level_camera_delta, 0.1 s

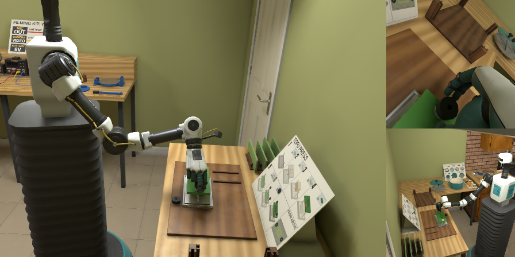R 66 704 1027, 0 100 0, 20 0 -98, 44, tips 15 17 125, 24 76 126, 6 77 126, -10 41 59, -22 40 54. Base. Camera 816, 3 42 91, 100 -6 0

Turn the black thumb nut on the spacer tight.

R500501500500443500501t500500500i500501500m501500500r500499505l500500503 B500500500
